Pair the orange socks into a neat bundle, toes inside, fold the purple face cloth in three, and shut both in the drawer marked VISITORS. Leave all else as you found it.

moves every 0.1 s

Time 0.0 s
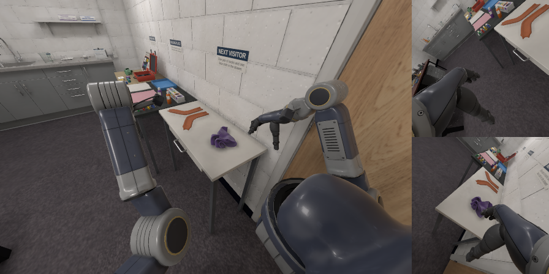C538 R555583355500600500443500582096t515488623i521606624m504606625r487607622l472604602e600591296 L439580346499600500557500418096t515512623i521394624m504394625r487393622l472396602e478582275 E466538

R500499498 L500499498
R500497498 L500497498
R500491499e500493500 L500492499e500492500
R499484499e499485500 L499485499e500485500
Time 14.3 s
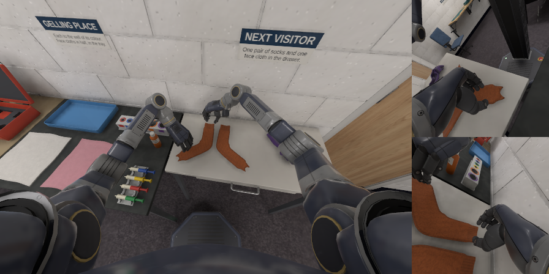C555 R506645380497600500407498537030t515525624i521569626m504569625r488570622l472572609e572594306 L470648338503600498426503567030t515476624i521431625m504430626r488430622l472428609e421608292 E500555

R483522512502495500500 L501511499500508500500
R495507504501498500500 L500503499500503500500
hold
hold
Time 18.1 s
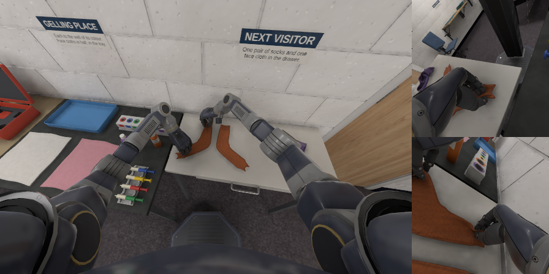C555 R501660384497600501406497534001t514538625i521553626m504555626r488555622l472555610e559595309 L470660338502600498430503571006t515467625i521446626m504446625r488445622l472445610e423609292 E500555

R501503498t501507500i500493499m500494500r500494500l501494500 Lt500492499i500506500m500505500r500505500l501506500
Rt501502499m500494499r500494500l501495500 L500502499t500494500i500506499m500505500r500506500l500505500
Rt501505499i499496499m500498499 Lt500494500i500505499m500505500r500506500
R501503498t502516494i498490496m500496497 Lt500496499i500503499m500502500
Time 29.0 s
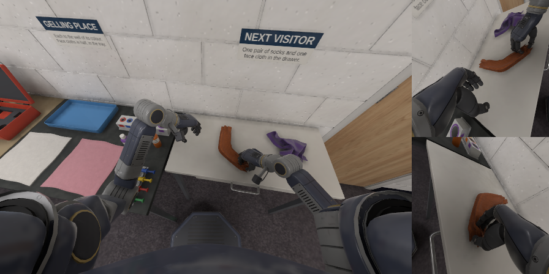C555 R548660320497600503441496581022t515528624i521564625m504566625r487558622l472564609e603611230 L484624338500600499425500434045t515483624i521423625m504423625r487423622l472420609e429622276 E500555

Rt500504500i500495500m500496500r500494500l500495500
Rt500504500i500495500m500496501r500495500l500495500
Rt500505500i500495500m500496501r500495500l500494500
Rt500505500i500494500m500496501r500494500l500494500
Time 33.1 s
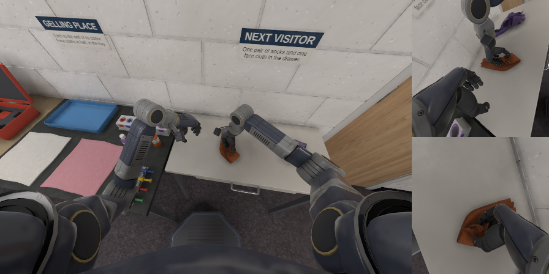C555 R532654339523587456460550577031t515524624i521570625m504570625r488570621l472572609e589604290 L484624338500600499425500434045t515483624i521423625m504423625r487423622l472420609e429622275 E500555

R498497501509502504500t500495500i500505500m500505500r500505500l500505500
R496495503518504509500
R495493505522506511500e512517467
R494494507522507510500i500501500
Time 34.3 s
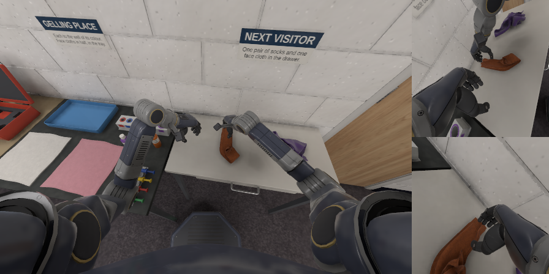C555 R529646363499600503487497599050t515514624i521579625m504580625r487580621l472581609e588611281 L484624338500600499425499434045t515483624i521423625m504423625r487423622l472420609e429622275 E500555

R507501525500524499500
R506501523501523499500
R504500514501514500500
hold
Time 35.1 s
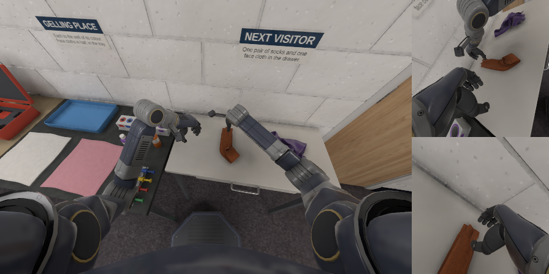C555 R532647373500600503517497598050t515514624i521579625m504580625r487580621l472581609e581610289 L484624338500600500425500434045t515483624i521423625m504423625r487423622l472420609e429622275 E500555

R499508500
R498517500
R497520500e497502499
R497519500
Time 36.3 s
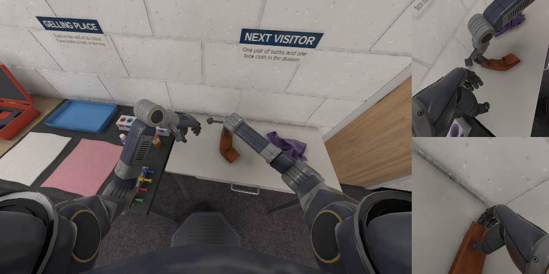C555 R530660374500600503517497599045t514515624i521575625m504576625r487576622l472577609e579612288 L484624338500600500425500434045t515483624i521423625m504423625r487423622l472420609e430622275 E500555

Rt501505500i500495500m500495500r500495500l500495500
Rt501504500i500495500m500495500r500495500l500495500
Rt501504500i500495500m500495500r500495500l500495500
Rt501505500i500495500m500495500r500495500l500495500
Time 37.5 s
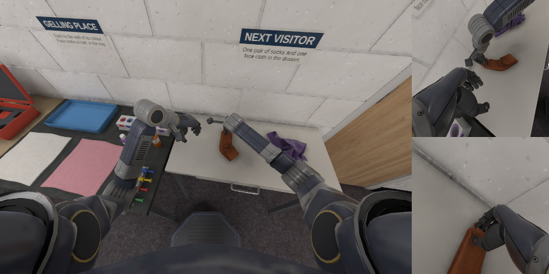C555 R530660374500600503517497599017t514526624i521557626m504557625r487558622l472559609e579612288 L484624338500600500425500434045t515483624i521423625m504423625r487423622l472420609e430622276 E500555

Rt500506500i500494500m500495500r500495500l500495500
Rt501506500i500494500m500495500r500495500l500495500
Rt501506500i500494499m500495500r500495500l500495500
Rt501507500i500493498m500495500r500495500l500495500
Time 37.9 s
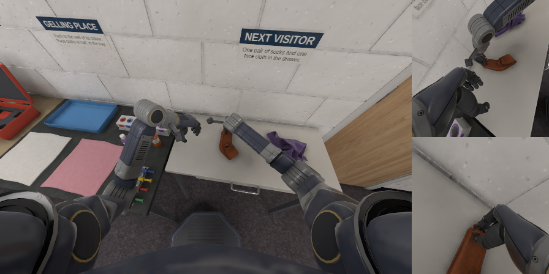C555 R530660374500600503517497599006t515531625i521551626m504552626r487551622l472552609e579612288 L484624338500600500425500434045t515483624i521423625m504423625r487423622l472420609e430622276 E500555

Rt500507500m500494500r500495500l500496500
Rt501508498m500498499
Rt502520493i499490496m500494496
Rt504531488i498484493m501491495
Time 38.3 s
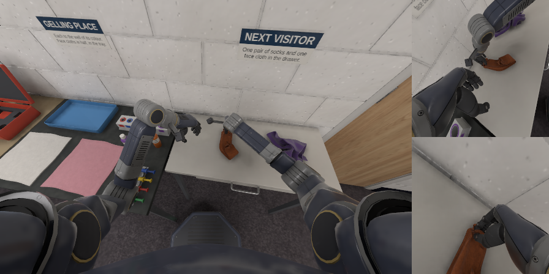C555 R530660374500600503517497599002t515533625i522550625m504550626r487548622l472549609e579612288 L484624338500600500425500434045t515483624i521423625m504423625r487423622l472420609e430622276 E500555

Rt504533486i497482492m501490495
hold
hold
Rt504533486i497482492m500489495
hold
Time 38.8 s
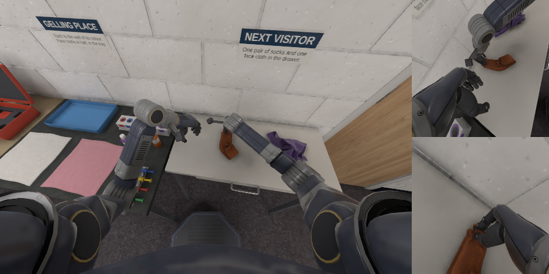C555 R530660374500600503517497598001t515534625i522549625m505550626r487547622l472549609e579612288 L484624338500600500425500434045t515483624i521423625m504423625r487423622l472420609e430622276 E500555

Rm499489494
hold
hold
Rm503490495
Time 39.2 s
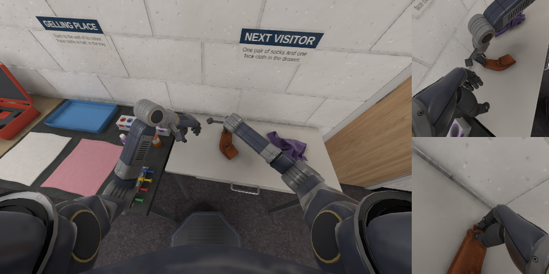C555 R530660374500600503517497598000t514534625i521549625m502548626r487547622l472549609e579612288 L484624338500600500425500434045t515483624i521423625m504423625r487423622l472420609e430622275 E500555

R500500497
R500486493503500499500
R500471487506500499500
R501464480508500499500e511504487
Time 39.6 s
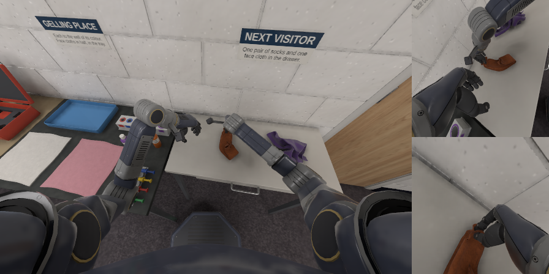C555 R530656372501600506517494598000t515534625i521549625m507549627r487547622l472549609e580613285 L484624338500600499425499434045t515483624i521423625m504423625r487423622l472420609e430622275 E500555

R501467473509500498500e511507483
R501476466510500498500e507513473
R501485462510500498500e504517464
R500498461510500498500e500519455
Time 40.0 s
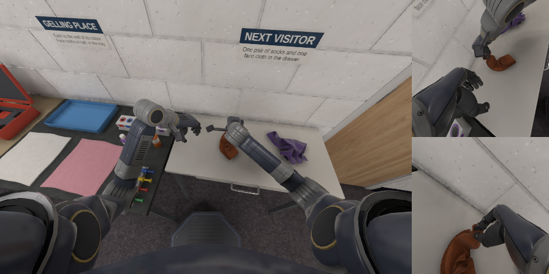C555 R531643359503597522517477596000t515534625i521549625m507550627r487547622l472549609e584619273 L484624338500600499425500434045t515483624i521423625m504423625r487423622l472420609e429622275 E500555

R500510463509500498500e498519451
R500517471507500498500e499513459
R499520480505500499500
R499514489t502521492i499493497m497498497r499508501l498507501
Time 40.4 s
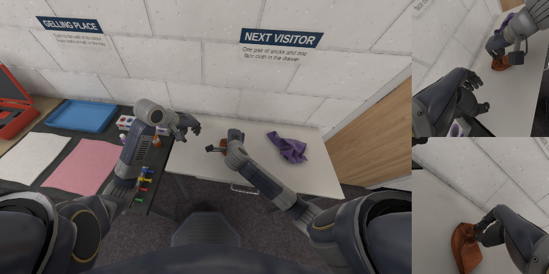C555 R531648347505594534516466593000t515534625i521549625m507550627r487547622l472549609e584624256 L484623338500600500425500434045t515483624i521423625m504423625r487423622l472420609e430622276 E500555

Rt500498498i500514501m497515500r499520501l498519502
Rt500481500i500525501m499525499r499531501l499526501
R500500499t500476500i499528499m499529500r500520499l502525499
Rm499517499r502509499
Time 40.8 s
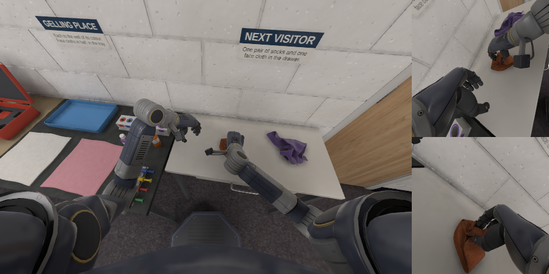C555 R530650346506594534516466593036t515521624i522572626m505573626r486575623l471575611e584624255 L484624338500600499425500434045t515483624i521423625m504423625r487423622l472420609e429622276 E500555

Rt500493500i499508499r501505499
Ri500501500
hold
hold
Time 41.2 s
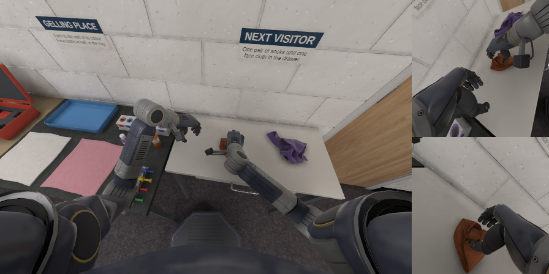C555 R531650346506594533516466593051t515514624i521579625m504580625r487579622l472581610e584624255 L484624338500600499425500434045t515483624i521423625m504423625r487423622l472420609e429622276 E500555

hold
hold
hold
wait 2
R502498504489500501500t500498500i500502500m500502500r500503500l500503500e498497517
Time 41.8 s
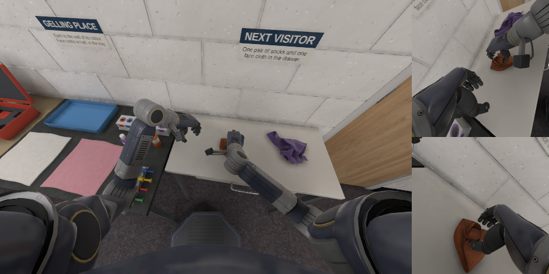C555 R531650346506594533516466593050t515514624i521579626m504580625r487579622l472581610e584624255 L484624338500600499425500434045t515483624i521423625m504423625r487423622l472420609e429622276 E500555

R503497508478500503500t500493500i500508500m500507500r500508500l501507500e496493535
R501497508474499505500e497489544
R500499505475500505500i500505500l500504499e500485543
R498499496480500504500
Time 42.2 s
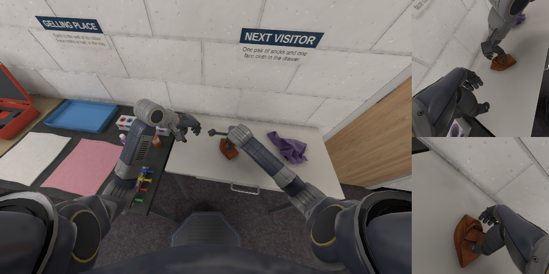C555 R531650348499600495517505598064t515508624i521587626m504586625r487587622l473588610e583620271 L484624338500600499425499434045t515483624i521423625m504423625r487423622l472420609e430622275 E500555

R497500486487500503500
R496500478494500501500l499503499
R496499474498500500500
R495499471
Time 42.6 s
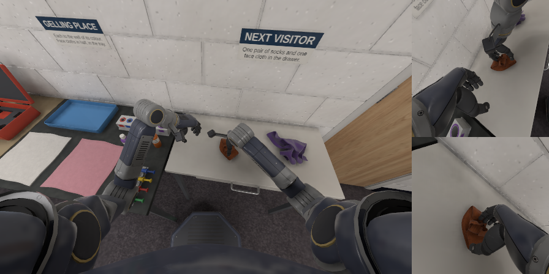C555 R529650338498599486516514598065t515507624i521587626m504587625r487587622l473587610e582621271 L484624338500600500425500434045t515483624i521423625m504423625r487423622l472420609e430622275 E500555

R495497470
R496492469l500503499e498507483
R499486470t500504500i500497500m500496500r500496500l500500499e501504486
R510475477502497500500t500512500i500489500m500488500r500488500l500492499e508500488
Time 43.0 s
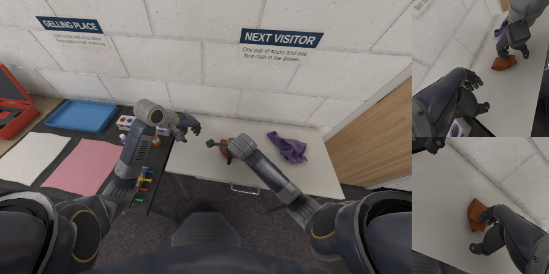C555 R528647327498599486517514598063t515508624i521586626m504586625r487587622l473587610e581624263 L484624338500600499425500434045t515483624i521423625m504423625r487423622l472420609e430622276 E500555

R524465486504493499500i500489500 L501500500501499500500
R540467492505491499500t500503500i500499500m500499500r500495500 L504500504501497500500
R550475496504491500500t501512498i500495499m500497499r500495500l499495499e529490470 L507499508500495500500
R557480498504491500500t500500499i500498500m500499500r500498500l500498500 L508499511500493500500
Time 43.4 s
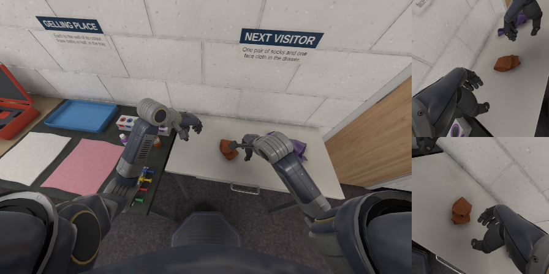C555 R547632323499600494503506600040t515521624i521576625m504577625r487575622l472577609e591621253 L486624341500600500428500430045t515483624i521423625m504423625r487423622l472420609e430622277 E500555

R560482499504490500500t501511498i500491499m500494499 L509499513500492500500
R562483500504491500500t499497501i500499500m500499500 L509499513500491500500
R557485500504492500500t500507500i500497500m500499500 L508500511500492500500
R535490499502495500500t499495501i500502500 L505500507
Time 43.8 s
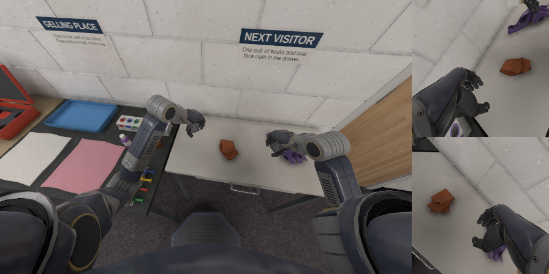C555 R571626324500600500491500600034t515524624i521572625m504574625r487574622l473577609e599615237 L490624346500600499437499422045t515483624i521423625m504423625r487423622l472420609e432620281 E500555

R511496499501498500500
Ri500502500
R498500499
hold
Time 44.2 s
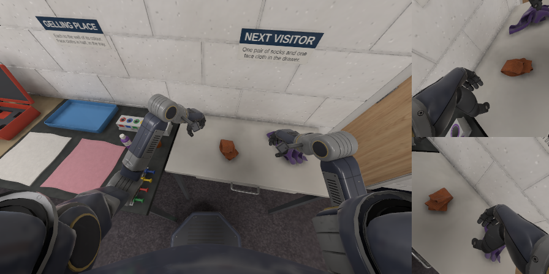C555 R572626324500600500489500599039t515520624i521574625m504574625r487574622l473577609e600614236 L490624347500600500437500422045t515483624i521423625m504423625r487423622l472420609e432620282 E500555

hold
hold
R498500499 L499500498500499500500
hold
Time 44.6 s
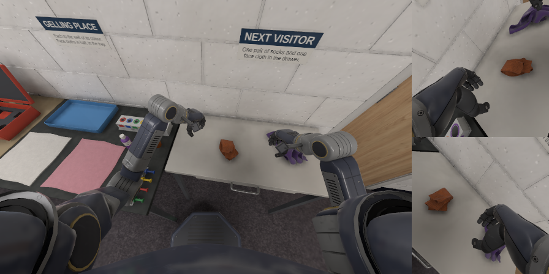C555 R572626324499600500490500599039t515520624i521574625m504574625r487574622l473577609e600615236 L490624346500600500438500422045t515483624i521423625m504423625r487423622l472420609e432620282 E500555

hold
hold
B499498499
B498491497
L500499499 B495480495
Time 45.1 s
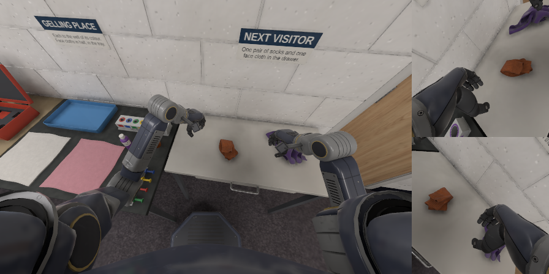C555 R572626324500600500490500599039t515520624i521574625m504574625r487574622l473577609e602615235 L490624346500600499438500422045t515483624i521423625m504423625r487423622l472420609e434620281 E500555

R503500498500500500500 B492470493
B489461490
B487453487
B485447486
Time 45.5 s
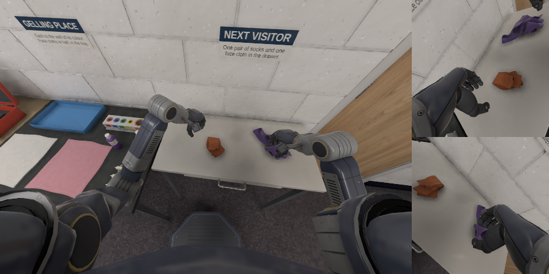C555 R573626323500600500490500599039t515520624i521574625m504574625r487574622l473577609e601614235 L490624346500600500437500422045t515483624i521423625m504423625r487423622l472420609e433620281 E500555

B484443485
B483440484
B483438483
B483438483
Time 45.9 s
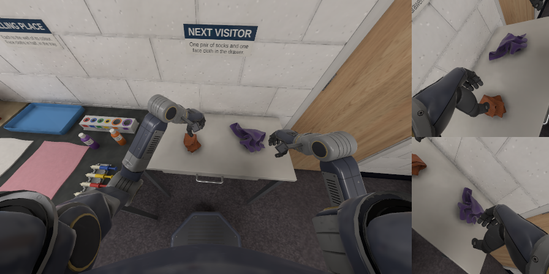C555 R572626323500600500490500599039t515520624i521574625m504574625r487574622l473577609e600614236 L490624346500600500438500422045t515483624i521423625m504423625r487423622l472420609e432620282 E500555

B483440483
B484444485
B486450487
B488457488
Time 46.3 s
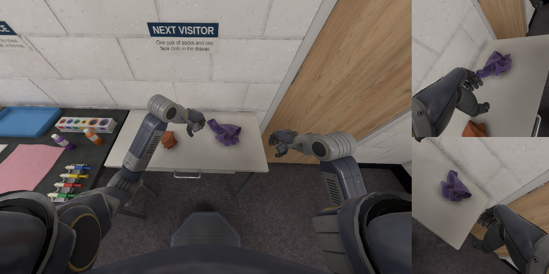C555 R572626324499600500490500599039t515520624i521574625m504574625r487574622l473577609e599614236 L489624346499600500438499422045t515483624i521423625m504423625r487423622l472420609e431620282 E500555

B490465490
B493474493
B496485496
B499494498
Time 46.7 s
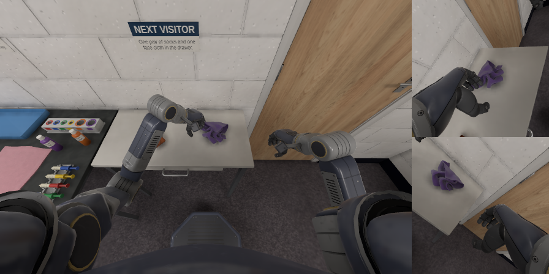C555 R571626324499600500490500599039t515520624i521574625m504574625r487574622l473577609e599615236 L489624347499600500438499422045t515483624i521423625m504423625r487423622l472420609e431620282 E500555

hold
hold
hold
hold
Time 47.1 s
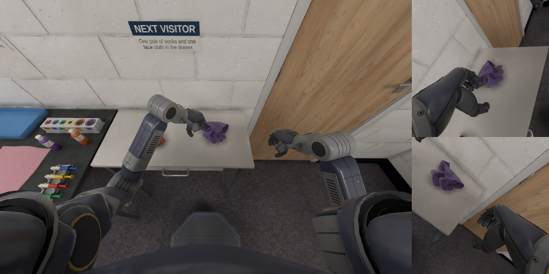C555 R572626324500600500490500599039t515520624i521574625m504574625r487574622l473577609e601614236 L490624346500600499438500422045t515483624i521423625m504423625r487423622l472420609e433620281 E500555

L516507510t500503500i500498500m500497500r500498500l500498500
R499499499 L530515522
L535518527t500502500
L534517526500499500500
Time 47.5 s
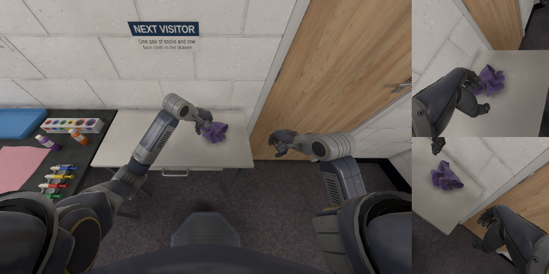C555 R572626324500600500490500599039t515520624i521574625m504574625r487574622l473577609e600614236 L500629354499600499437499422050t515486624i521421625m504421625r487421622l472419609e436617288 E500555

L531517523500496500500
L527517519499492501500
L522516516497485502500
L518516514495480502500
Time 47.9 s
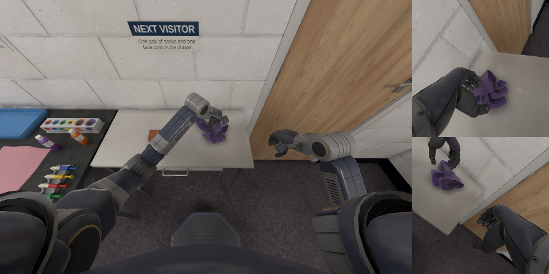C555 R572626324500600500490500599039t515520624i521574625m504574625r487574622l473577609e600614236 L512637363497600495448495415050t515486624i521421625m504420625r487421622l472419609e445612295 E500555

L515516512494478503500
L512515510494479503500
L507508505497486502500
hold
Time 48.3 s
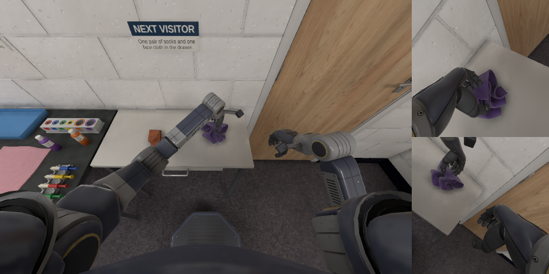C555 R572626323500600500490500599039t515520624i521574625m504574625r487574622l473577609e600614236 L517643367496599486474486405050t515486624i521421625m504420625r487421622l472419609e454607299 E500555

hold
hold
L499500499
hold
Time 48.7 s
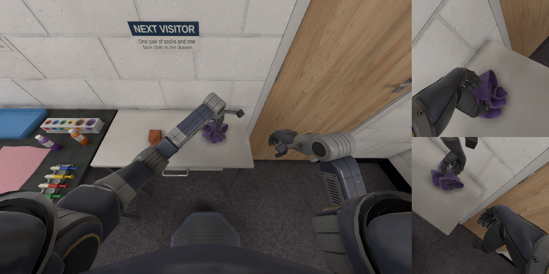C555 R572626323500600500490500599039t515520624i521574625m504574625r487574622l473577609e600614236 L517643367496599487474486404050t515486624i521421625m504420625r487421622l472419609e454608299 E500555

L499500500
L499500500
hold
hold
